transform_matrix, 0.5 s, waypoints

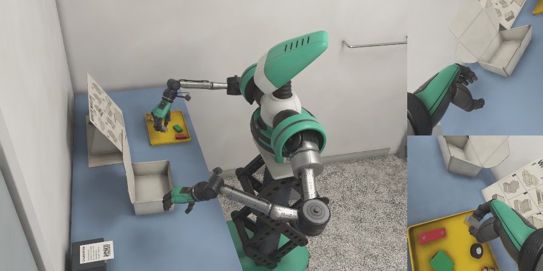R 452 -363 919, 1 0 -100, 74 67 1, 16, tips 16 33 122, 22 65 125, 5 63 124, -10 42 56, -22 41 51. L 480 235 1001, 14 -10 -99, -81 56 -17, 52, tips 15 -13 124, 21 -80 125, 4 -80 125, -13 -81 121, -28 -83 109. Base. Camera 659 1248 2150, -20 -76 -62, -97 23 3
right matrix: -0.668 0.744 0.011 0.452 0.744 0.668 -0.002 -0.363 -0.009 0.006 -1.000 0.919; gripper: 0.016; thumb: 0.016 0.033 0.122; index: 0.022 0.065 0.125; middle: 0.005 0.063 0.124; ring: -0.010 0.042 0.056; little: -0.022 0.041 0.051
left matrix: -0.570 -0.810 0.137 0.480 -0.822 0.561 -0.099 0.235 0.003 -0.169 -0.986 1.001; gripper: 0.052; thumb: 0.015 -0.013 0.124; index: 0.021 -0.080 0.125; middle: 0.004 -0.080 0.125; ring: -0.013 -0.081 0.121; little: -0.028 -0.083 0.109
base: 0.000 0.000 0.000

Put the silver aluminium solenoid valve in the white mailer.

right matrix: -0.467 0.884 0.006 0.458 0.884 0.467 -0.004 -0.257 -0.006 0.003 -1.000 0.950; gripper: 0.001; thumb: 0.019 0.065 0.107; index: 0.021 0.045 0.117; middle: 0.005 0.047 0.116; little: -0.021 0.041 0.051
left matrix: -0.570 -0.810 0.136 0.480 -0.822 0.561 -0.099 0.235 0.004 -0.169 -0.986 1.001
